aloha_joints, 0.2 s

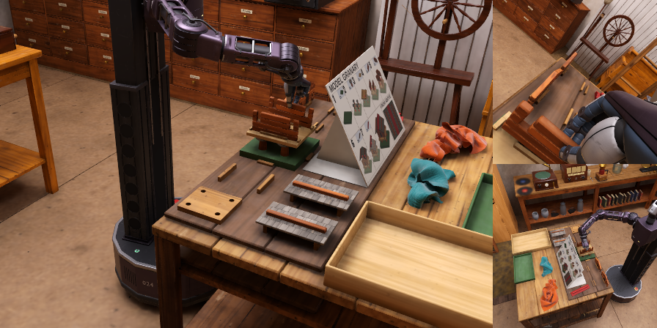R joints 76 54 -85 77 120 -65 -66, 515 -222 158, -5 4 -100, 19 98 3, 6, tips 13 30 105, 20 48 105, 5 49 105, -9 36 47, -18 35 43. Torso joints 751. Base. Camera 834 -1676 778, -26 83 -49, 95 31 3
[1.323, 0.951, -1.490, 1.343, 2.098, -1.131, -1.160, 0.07, 0.013, 0.030, 0.105, 0.020, 0.048, 0.105, 0.005, 0.049, 0.105, -0.009, 0.036, 0.047, -0.018, 0.035, 0.043, 0.751, 0.000, 0.000, 0.000]

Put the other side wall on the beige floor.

[1.315, 0.968, -1.488, 1.379, 2.079, -1.095, -1.159, 0.00, 0.014, 0.040, 0.102, 0.019, 0.043, 0.104, 0.005, 0.044, 0.103, -0.009, 0.036, 0.046, -0.018, 0.035, 0.043, 0.751, 0.000, 0.000, 0.000]
